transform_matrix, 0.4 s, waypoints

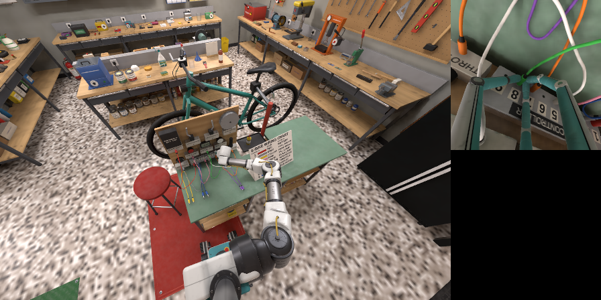R 756 -190 45, 49 7 -87, -14 99 -1, 4, tips 0 -18 197, 6 1 200, -1 1 199. Base. Camera 9 -31 1165, 57 -17 -80, -30 -95 -1
matrix: -0.858 -0.142 0.494 0.756 -0.125 0.990 0.066 -0.190 -0.499 -0.005 -0.867 0.045; gripper: 0.004; thumb: 0.000 -0.018 0.197; index: 0.006 0.001 0.200; middle: -0.001 0.001 0.199
base: 0.000 0.000 0.000

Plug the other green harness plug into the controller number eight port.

matrix: -0.852 -0.150 0.502 0.758 -0.130 0.989 0.075 -0.188 -0.507 -0.002 -0.862 0.046; gripper: 0.045; thumb: 0.000 0.009 0.188; index: -0.033 -0.019 0.177; middle: 0.034 -0.020 0.176
